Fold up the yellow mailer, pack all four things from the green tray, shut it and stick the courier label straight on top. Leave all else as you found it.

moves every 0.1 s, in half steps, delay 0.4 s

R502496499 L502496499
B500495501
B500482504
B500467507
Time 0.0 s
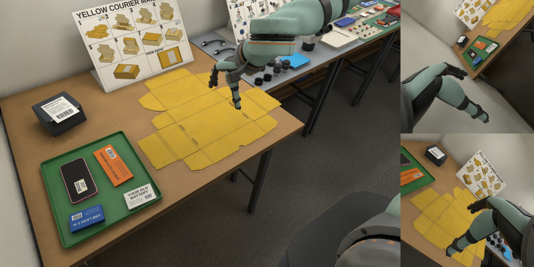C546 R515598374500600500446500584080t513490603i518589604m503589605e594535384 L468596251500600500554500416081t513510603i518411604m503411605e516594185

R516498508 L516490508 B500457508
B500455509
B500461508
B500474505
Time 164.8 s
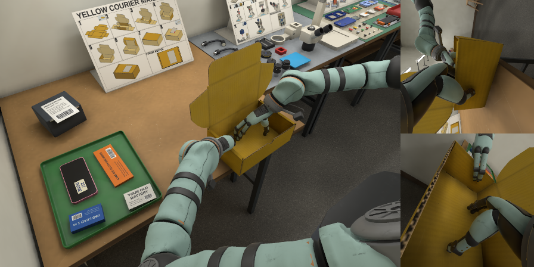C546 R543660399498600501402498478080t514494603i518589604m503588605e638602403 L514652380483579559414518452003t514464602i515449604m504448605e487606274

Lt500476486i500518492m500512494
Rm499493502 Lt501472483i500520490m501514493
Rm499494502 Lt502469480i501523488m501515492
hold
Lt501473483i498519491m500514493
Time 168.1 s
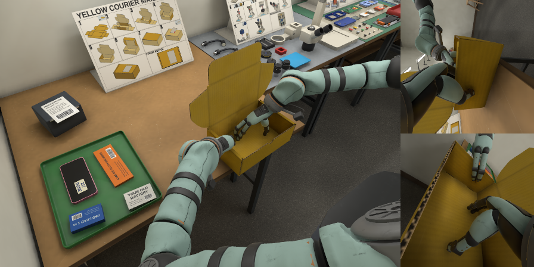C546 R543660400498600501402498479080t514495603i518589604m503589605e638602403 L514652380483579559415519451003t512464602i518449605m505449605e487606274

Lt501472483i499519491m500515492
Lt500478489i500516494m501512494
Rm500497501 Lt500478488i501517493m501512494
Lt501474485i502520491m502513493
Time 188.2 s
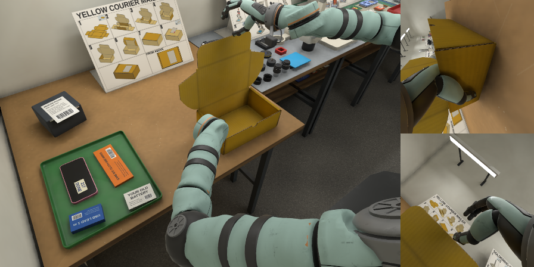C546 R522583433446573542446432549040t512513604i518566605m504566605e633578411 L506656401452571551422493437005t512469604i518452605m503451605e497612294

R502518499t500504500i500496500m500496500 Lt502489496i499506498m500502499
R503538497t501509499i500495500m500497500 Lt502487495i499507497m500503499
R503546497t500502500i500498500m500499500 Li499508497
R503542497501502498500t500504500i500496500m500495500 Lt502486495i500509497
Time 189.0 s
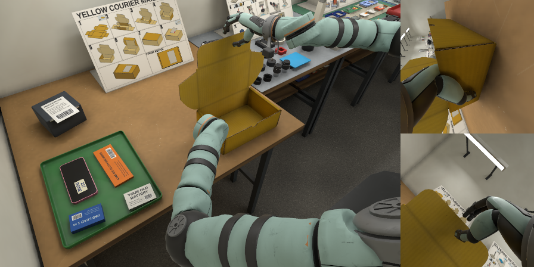C546 R524593433452576543443436551032t513518604i518562605m504563605e632581410 L506656401452571551422493437005t513469604i517451604m503450604e497612294

Rt500503500i500496500m500496500 Lt502488495i499507497m500502499
Rt500503500i500495500m500495500 Lt502489496
Rt500503500i500495500 Li500506498
Rt500503500i500495500m500495500 Li500507498
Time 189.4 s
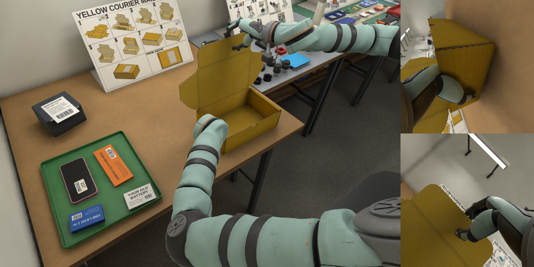C546 R524595432453577543443436551023t513522604i518558605m504557605e632584409 L506656401452571551422493437005t513469604i518452605m503451605e497612294

Rt500503500i500495500m500495500 Lt502487495i500508497
Rt500504500i500495500m500495500
Ri500501500m500495500
Rt499500500i500501500m500495500 Li500507497
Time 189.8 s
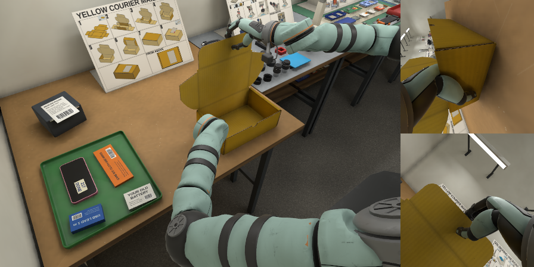C546 R524595432453577543443436551015t513525604i518553605m504552605e632584409 L506656401452571551422493437005t513469603i517451605m503450605e497612294

Rt499499500m500495500
Rt501510497i499490497m500498498
Rt503526489i499481492m500494496 Lt502486495i499508497m501503499
Rt505537478i498473486m501490492 Lt502485494i499509497
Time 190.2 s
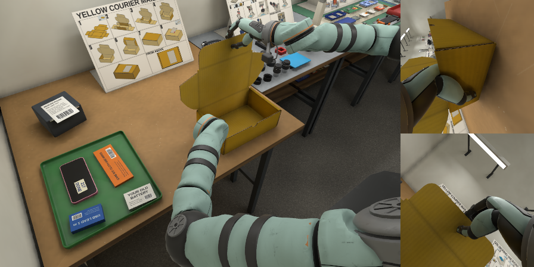C546 R524595432453577543443436551009t513527604i518550606m504547605e632584409 L506656401452571551422493437005t513469603i518452605m503450605e497612294

Rt505536478m501489493
hold
Rt504535478m503491495
R502498499503500503500
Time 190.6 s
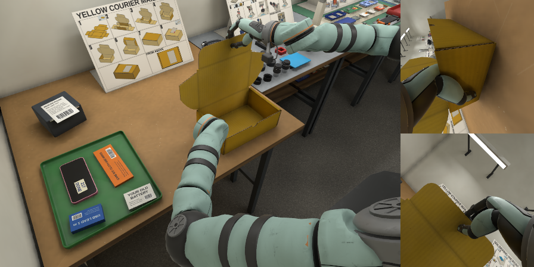C546 R524595432453577543443436551001t514531604i519546604m503542604e632584409 L506656401452571551422493437005t513469603i518451604m503450605e497612294

R516506479514500516500 Lt502486495i500508497
R529516460525500529500e537566485
R532528457532498535500t504533479i498477487m503489493e538582475
R526544463533498538500t503531480e532590465 Lt502488495i499507497
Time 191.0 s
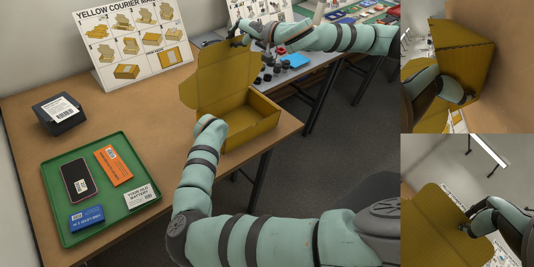C546 R524595432453577543443436551000t514532603i518545604m502541603e632584409 L506656401452571551422493437005t513469603i518452605m504450605e497612294

R519560474532500537500e521588458 Lt502489496m500502500
R511572482529500532500t504528481i498475486m502488493e510578455 Li499506498
R502580494524500527500e497562458
R497576505519498522500 Lt503488496i500507498m500502499
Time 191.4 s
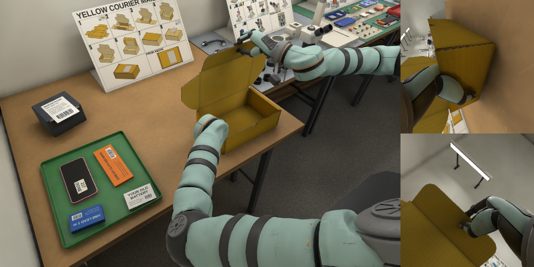C546 R529598425438556556458417537000t514537602i518547605m502543604e638595406 L506656401452571551422493437005t513469604i518452605m504450605e497612294

R495550503511498511500t504530480i498476487
Ri498475486m500482491 Lt502489496i500506498
R498518501 Lt502490496i499505498
Rt503524487i498480490m500485494 Lt502491497m499501499
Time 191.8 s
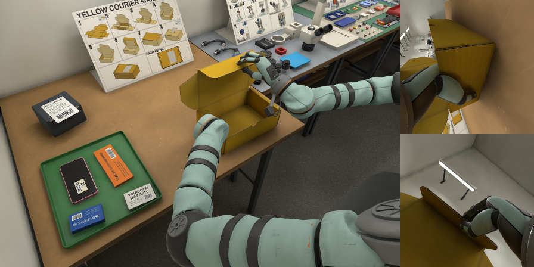C546 R531608422429530564478405520000t515537602i518547605m504547605e641611398 L506656401452571551422493437005t513469604i518451605m504450605e497612295

Rt502509496i500493497m501495498
Rt501500500i500501500m501500500 Lt502489496i500506498
Rt500499500i500501500m500501500 Lt502486495i500507497m500502499
Rt500498500i499500500m500501500 Lt503485494i500508497
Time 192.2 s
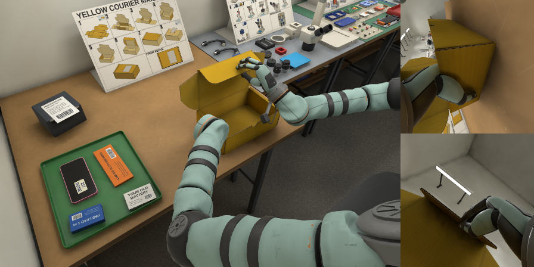C546 R531612422427520566485402512001t513536602i518547605m503551606e639614395 L506656401452571551422493437006t513469604i518451605m504450605e497612295

Rt500498499i500500499m500500499 Lm501503499
Rt500494500i500503499m500503499 Lt503485494i499508497
Rt500491501i500505499m500504498 Lt502484494i499509497
Rt499491502i499505499m499504498
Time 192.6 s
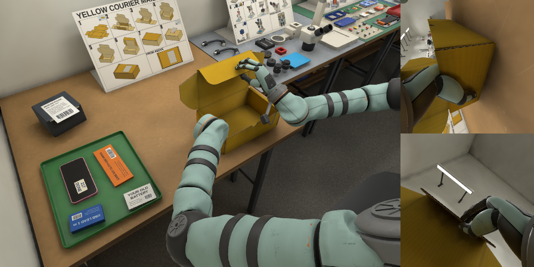C546 R531614423428521565484402514006t514534603i518551606m505554607e639614395 L506656401452571551422493437005t513469604i518452605m503450604e497613294

Rt499493502i499503499
R501498498t499495501i499502499m499501498 Lt502486495i500508497
R508480486492500492500m499499499 Lt502487495i500507497m500502499
R518460472484500483500t500495500i500502500m499501499 Lt502489496i500506498m500502500
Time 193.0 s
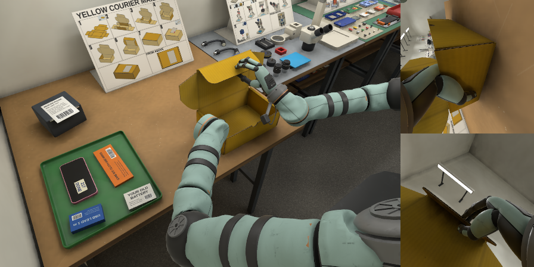C546 R531614422428522565483403515017t514528603i518557605m505559606e640614395 L506656401452571551422493437005t513469604i518452605m504451605e497613294

R531444463479500478500e534476521 Lm500501500
R542438466477498471500t500495500i500503500m500502500
R567462495476490467500i500501500m500501501 Lt502490497i499506498
R592490526477484469500t500497500i500501500m501501501e609418541 Li499505498
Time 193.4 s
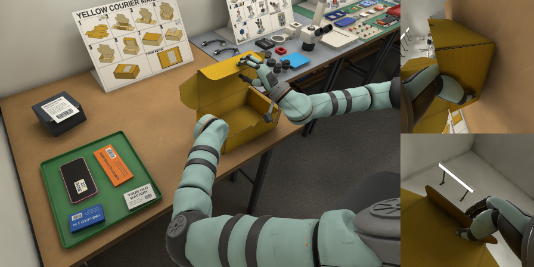C546 R532612421428526565481403517026t513522604i517561605m503561604e641614396 L506656401452571551422493437005t513469604i518452605m504451605e497613294

R604504546479482472500e623394535 Lt502491497
R606510555479482470500t500497500i501502500m500502500
R605512557479482472500i501502501m500502500 Li500504499
R599512557476484475500t500497500m500502500
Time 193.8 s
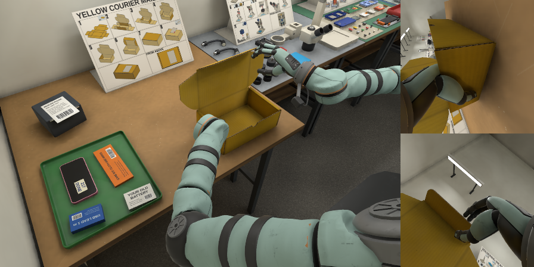C546 R545603416435554554457416533033t513517604i517563605m503563605e653606402 L506656401452571551422493437006t513469604i518451605m504450605e497613294

R574514563464494486500 Lt502490497i500505499
R546516568452506500500t500499500m500501500 Li499505498
R517516562451516512500
R498512553454522517500e483504508 Lt502491497m500501500
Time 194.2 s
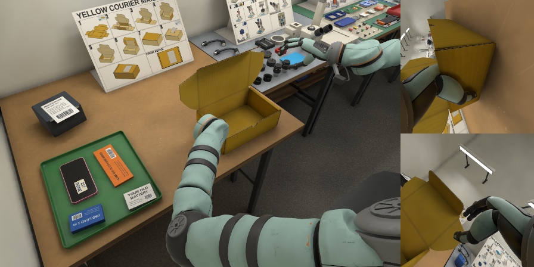C546 R568606427442574535436433537038t513514604i518565605m503565605e679582405 L506656401452571551422493437006t513469604i518451605m504450605e497613294

R490512547454524519500e479508511 Lt501492497i500504499
R485512542456524519500 Lt502491497
R485514542456524519500
R485512542456526519500
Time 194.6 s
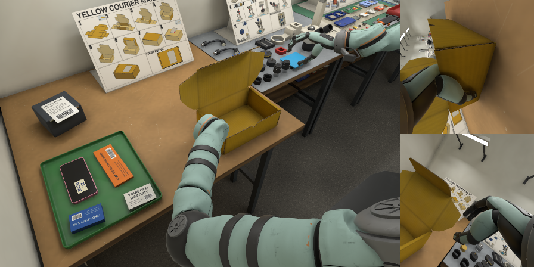C546 R576610439441580512441448561040t512513604i518565606m503566605e686571404 L506656401452571551422493437006t513469604i517451605m504450605e497612294

R485512542458526520500 L499502498
R485512542458526520500 L499498498
R483514541456524519500
R484512537460522518500 L501498498t501493497
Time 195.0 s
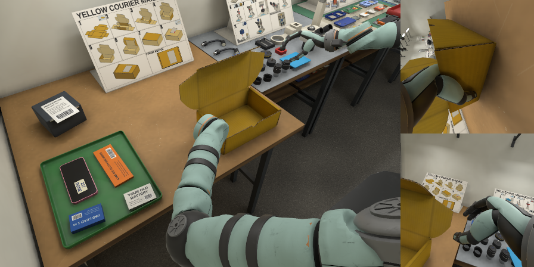C546 R573613449430571496461467586040t512513604i518565606m503566605e681574406 L506656401452571551422493437006t513469604i518451605m504450605e497612294

R492504521476514512500 Lt501493498i500504499
R498498506493506504500 Lt500494498i500503499
R501498498 Lt501492497i500504498
hold
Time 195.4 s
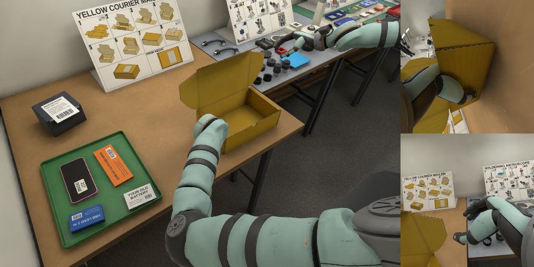C546 R569616458419557488481494598040t512513604i518565606m503566605e674577408 L506656401452571552422492437006t514469604i518451605m504450605e497613294

B501500500
Lt501489497i499506498m500503499 B508503500
Lt501486495i499509497m500504498 B521509500
Lt501484494i499510497m500505498 B534515501
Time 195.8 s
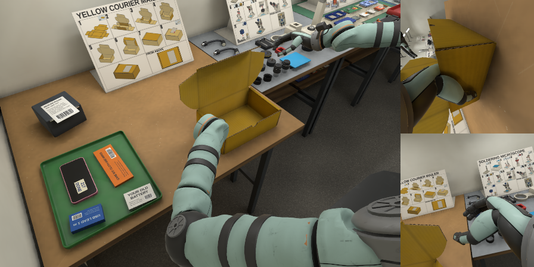C546 R568617460416553487486501599040t512513604i518565606m503566605e672578409 L506656401452570552422493437006t514469604i518451605m504450605e497613294

Lt501486495 B543519501
Lt501488495i499508497m500504498 B548521501
Lt501490497i499506498m500502499 B547520501
L501498496t500492497i499505498m500501499 B540517501
